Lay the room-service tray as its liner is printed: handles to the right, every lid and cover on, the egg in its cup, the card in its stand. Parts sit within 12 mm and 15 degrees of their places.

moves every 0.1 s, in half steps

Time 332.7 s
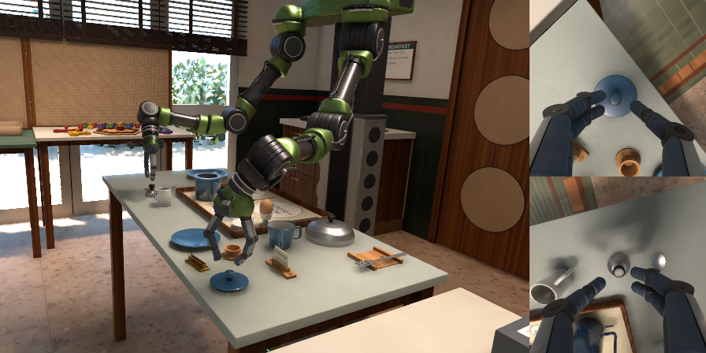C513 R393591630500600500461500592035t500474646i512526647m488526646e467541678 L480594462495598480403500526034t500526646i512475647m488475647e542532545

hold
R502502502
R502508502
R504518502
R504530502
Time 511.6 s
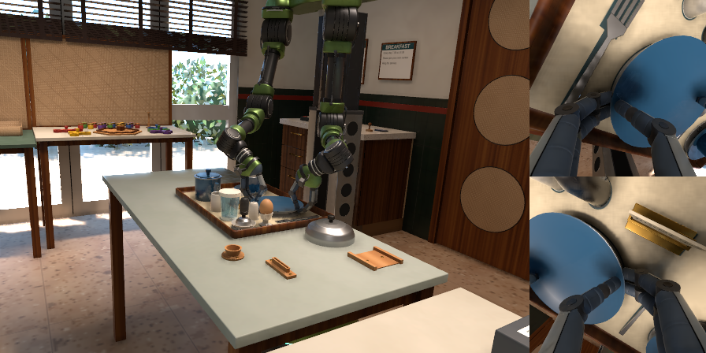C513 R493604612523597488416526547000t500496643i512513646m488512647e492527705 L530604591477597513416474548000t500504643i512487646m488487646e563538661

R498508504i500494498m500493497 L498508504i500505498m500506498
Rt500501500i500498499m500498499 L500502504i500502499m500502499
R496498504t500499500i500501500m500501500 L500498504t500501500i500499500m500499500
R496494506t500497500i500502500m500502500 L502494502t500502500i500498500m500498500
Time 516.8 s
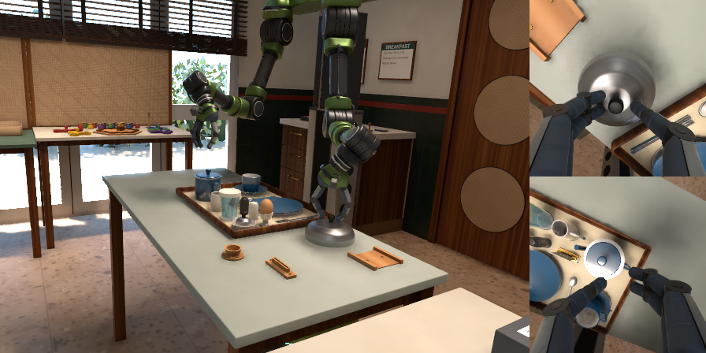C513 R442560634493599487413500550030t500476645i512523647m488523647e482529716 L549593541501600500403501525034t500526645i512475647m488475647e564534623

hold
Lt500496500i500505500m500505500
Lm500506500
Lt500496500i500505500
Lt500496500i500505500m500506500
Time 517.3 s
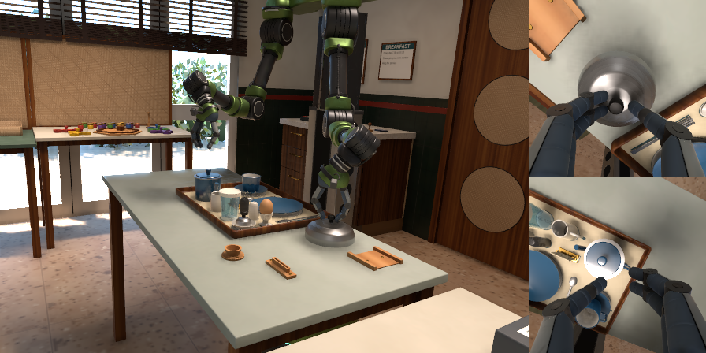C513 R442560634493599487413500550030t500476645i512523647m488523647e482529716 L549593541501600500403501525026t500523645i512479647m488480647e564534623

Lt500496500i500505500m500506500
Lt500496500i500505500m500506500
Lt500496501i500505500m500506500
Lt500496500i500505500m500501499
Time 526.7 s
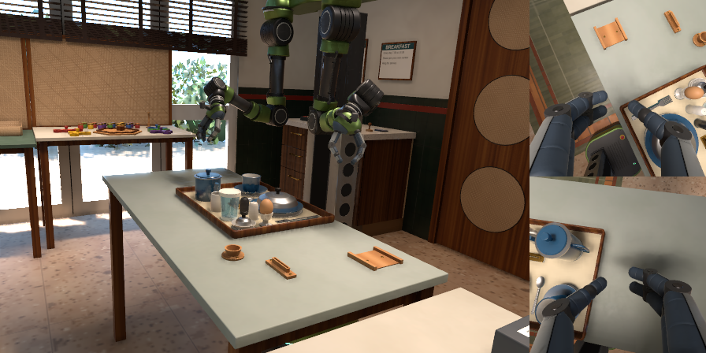C513 R438560679469590470429500571030t500476645i512523647m488523647e511539751 L564556571500590457400500500028t500523646i512478646m488478647e557537672

hold
hold
R502498502
hold
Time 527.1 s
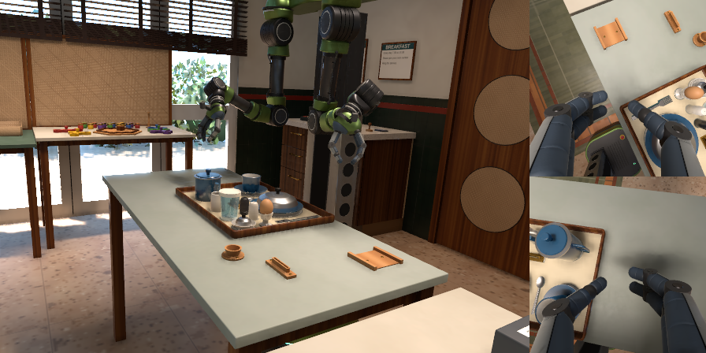C513 R438560678469590470429500571030t500476645i512523647m488523647e511539751 L564556571500590457400500500028t500523646i512478646m488478647e557537672

hold
hold
hold
hold
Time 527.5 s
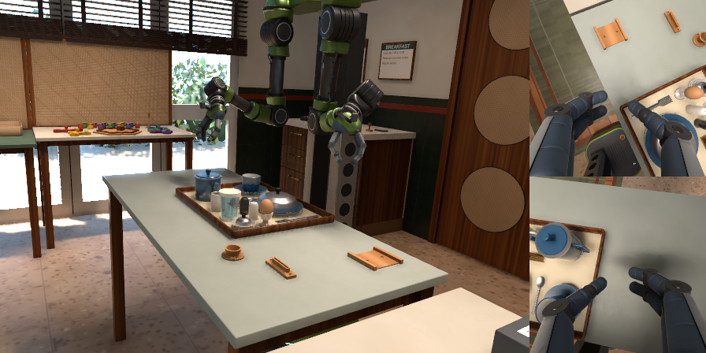C513 R438560678469590470429500571030t500476645i512523647m488523647e511539751 L564556571500590457400500500028t500523646i512478646m488478647e557537672

done
